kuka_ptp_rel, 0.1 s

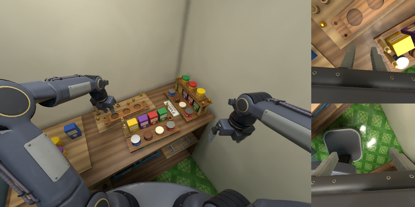R joints -22 -7 -23 120 -25 68 8, 310 -288 233, 0 0 -100, 0 -100 0, 110. L joints 2 25 -1 94 -21 54 -3, 507 270 178, 13 -3 -99, -17 -98 1, 32. Torso joints 532. Base. Head 1 46. Camera 52 1 726, 69 1 -73, 1 -100 0

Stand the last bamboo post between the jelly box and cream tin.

L: PTP_REL {A1 2.24, A2 2.26, A3 0.02, A4 -4.54, A5 0.91, A6 1.44, A7 -3.20}
